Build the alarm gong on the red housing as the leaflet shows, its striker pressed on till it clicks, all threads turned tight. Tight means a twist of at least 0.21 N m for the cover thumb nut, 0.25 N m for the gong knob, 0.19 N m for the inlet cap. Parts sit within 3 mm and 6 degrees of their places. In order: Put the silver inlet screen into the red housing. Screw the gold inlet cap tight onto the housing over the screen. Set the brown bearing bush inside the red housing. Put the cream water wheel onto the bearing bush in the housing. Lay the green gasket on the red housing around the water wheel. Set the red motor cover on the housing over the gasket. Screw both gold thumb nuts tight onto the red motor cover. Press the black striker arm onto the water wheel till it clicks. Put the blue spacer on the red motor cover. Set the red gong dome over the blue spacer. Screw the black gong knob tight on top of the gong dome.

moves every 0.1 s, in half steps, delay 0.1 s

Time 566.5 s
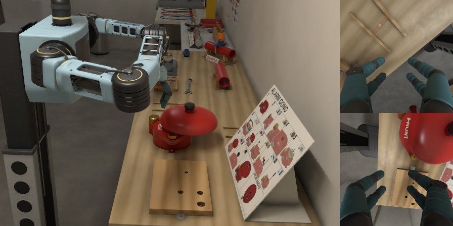C524 R489629555500600500599500514046t518469631i519531631m481531631r481469631e477590481 L479653675500600500429500430044t518530631i519470631m481471631r481530631e406596699

hold
hold
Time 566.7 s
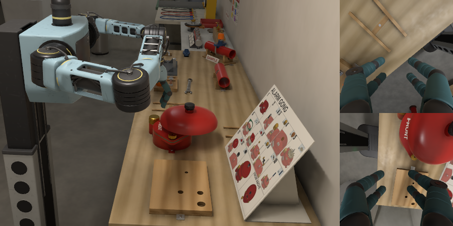C524 R489629555500600500599500514046t518469631i519531631m481531631r481469631e477589482 L479653675500600500429500430044t518530631i519470631m481471631r481530631e406596699

done
